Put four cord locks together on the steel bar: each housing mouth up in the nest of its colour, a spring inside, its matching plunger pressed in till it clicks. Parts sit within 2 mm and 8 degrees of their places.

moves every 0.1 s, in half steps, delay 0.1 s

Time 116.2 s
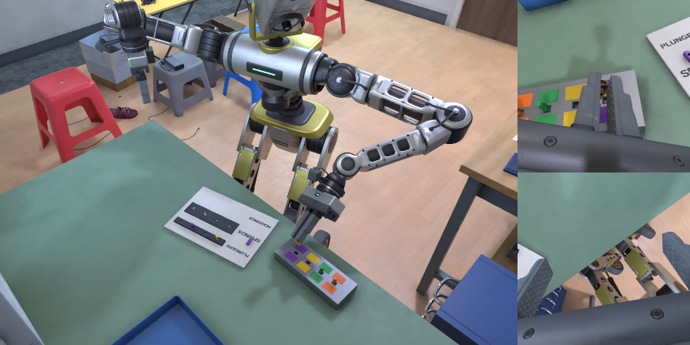C543 R422661505500600500470500595110e396634566 L525704405441549436451541577008e625659461

L504502496502496507500e505518510
L504500496500496508500e505522513
L503500497502498507500e505522513
L505500494502498507500e503524514
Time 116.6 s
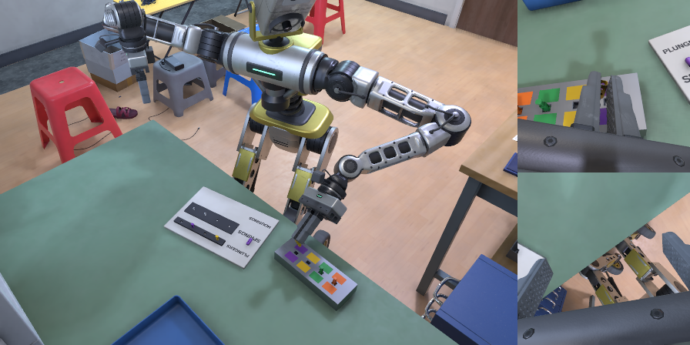C543 R422661505500600500470500595110e396634566 L526704404440547435447537576008e626663463

L509502490504494517500e508534524
L513504485506492529500e509558541
L517504481509492535500e507574552
L519502479510492536500e500576554
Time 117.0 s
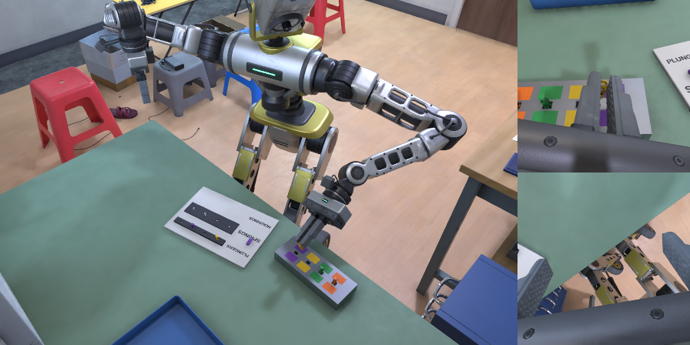C543 R422661505500600500470500595110e396634566 L528705401436540434439525575008e627671468

L519504479509492535500e496564545
L516506482509494532500e493548534
L513512485505496524500e494532522
L509512487503498514500e495518512
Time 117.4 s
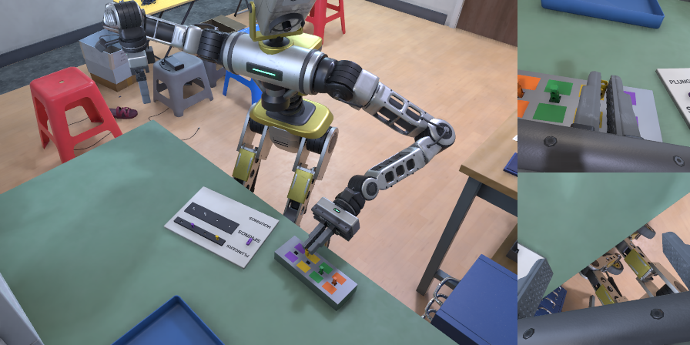C543 R422661505500600500470500595110e396634566 L532706397431528434432504573008e627684478

L505510491502500507500e496510504
hold
L500502500
hold
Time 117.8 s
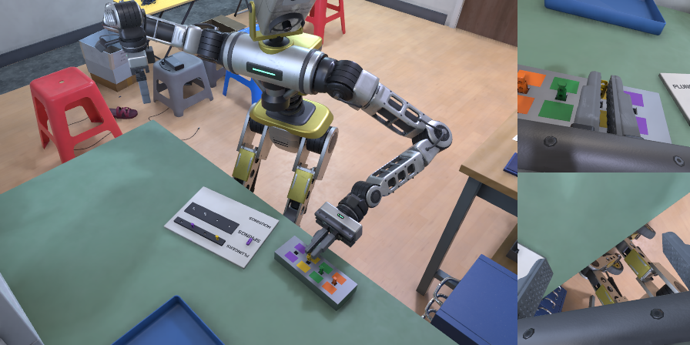C543 R422661505500600500470500595110e396634566 L533707396430525434431500573008e626687479

hold
L500506500
L500514500
L500518500
L499516501e495514506
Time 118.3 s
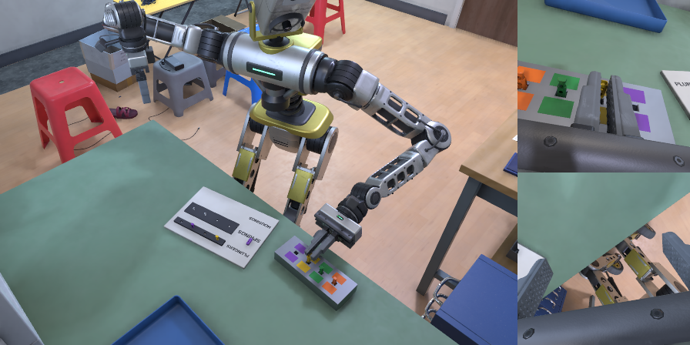C543 R422661505500600500470500595110e396634566 L533709396430525434431500573008e626687480

L500512500e495512506
L500514500e496510504
L500510500e496510504
Le497508503
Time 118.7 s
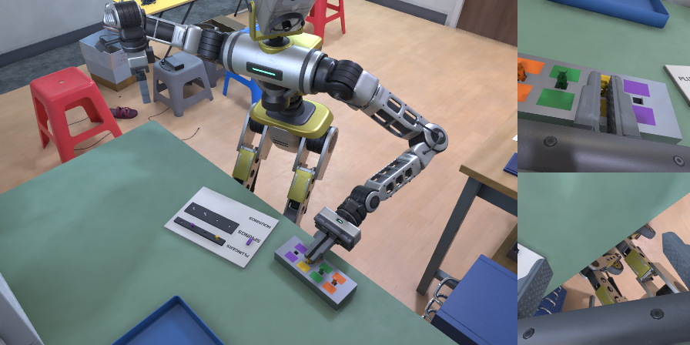C543 R422661505500600500470500595110e396634566 L533712396430525434431500573008e625690481

hold
L500500500
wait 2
L500500500501500499514
hold
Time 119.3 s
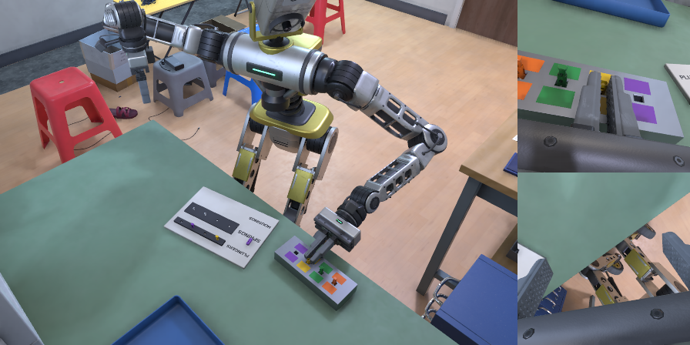C543 R422661505500600500470500595110e396634566 L533712396430525434431500573008e624691481

hold
hold
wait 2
L500488500
L496474502
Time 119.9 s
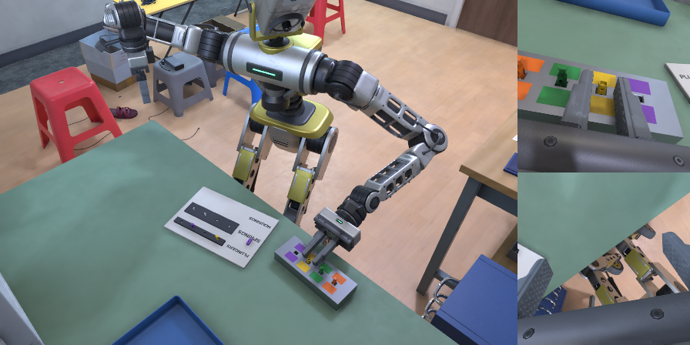C543 R422661505500600500470500595110e396634566 L533712396430526434431500573022e625690481

L479464514502502491500
L457462526505504480500
L445468534508506470500
L444478535510508466500
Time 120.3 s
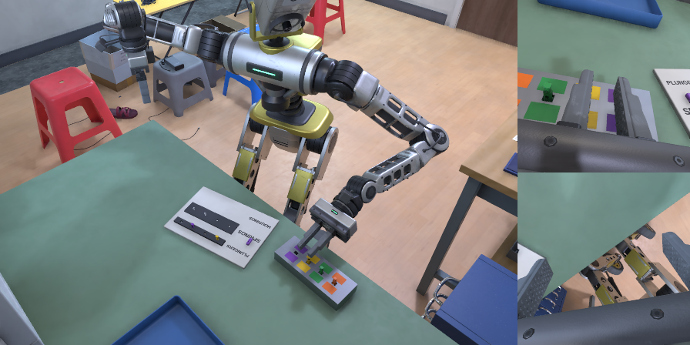C543 R422661505500600500470500595110e396634566 L528706399431532435432503574022e624689478

L445488537510508463500
L445492537510510463500
L442494537511512464500
L441496538513512465500
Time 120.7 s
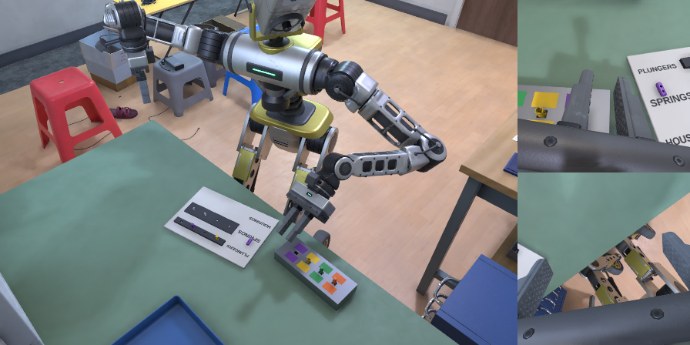C543 R422661505500600500470500595110e396634566 L516702407439553442440515578022e616688463

L441496538513512465500
L441496538513514465500
L442498537514516467500
L442502537515516468500
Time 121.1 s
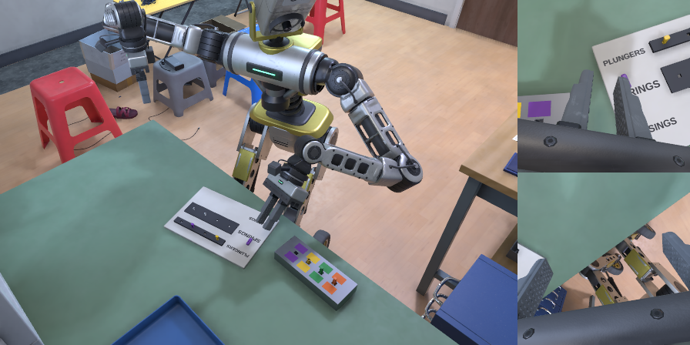C543 R422661505500600500470500595110e396634566 L504702415450573453452522585022e596693449

L442504537515516468500
L441504538515516468500e398476461
L441504538515518468500e409458463
L441506538516518471500e416446467
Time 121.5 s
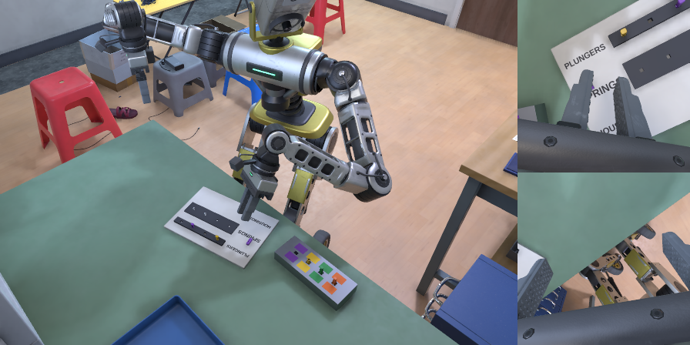C543 R422661505500600500470500595110e396634566 L491703423464587467468522592022e573691439

L442510537517518472500e421444474
L442514537520518472500e423444481
L444518535521518474500e423446489
L446522535520520475500e423450498
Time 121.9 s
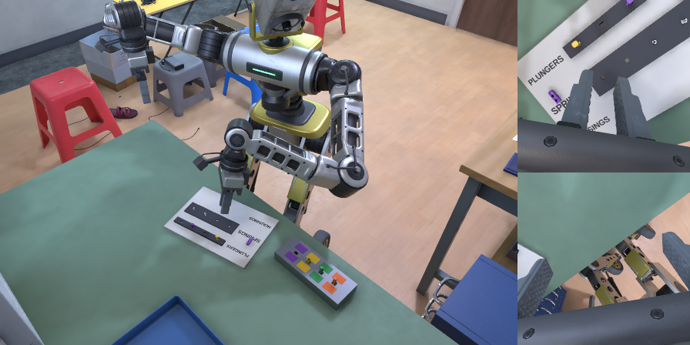C543 R422661505500600500470500595110e396634566 L479705431482597482486515598022e555679434

L451528533519518476500e428456505
L455532529517516481500e435472512
L470532518512510490500
L483530509506506497500
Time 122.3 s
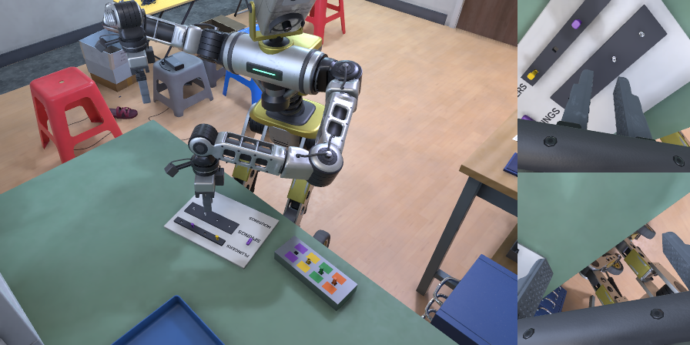C543 R422661505500600500470500595110e396634566 L468710438498600498500502600022e540670435

L494518503501502499500
hold
hold
hold
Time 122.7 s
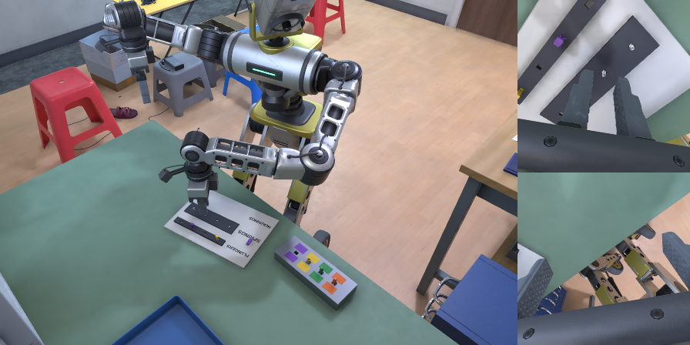C543 R422661505500600500470500595110e396634566 L466714439500600500503500600022e537671436

hold
L500512500
L500524500
L500526500
L500518500
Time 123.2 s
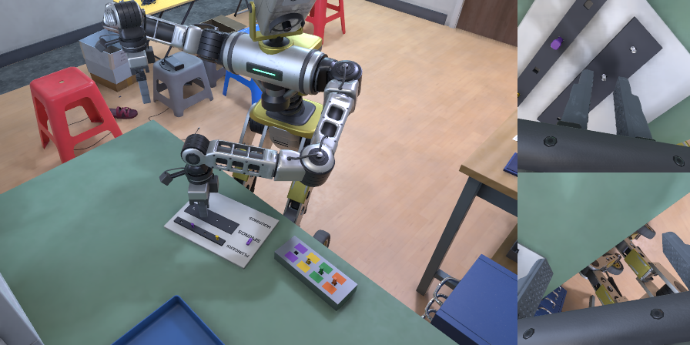C543 R422661505500600500470500595110e396634566 L466717439500600500503500600022e537672436

L500510500
hold
hold
L501500501500500500484
hold
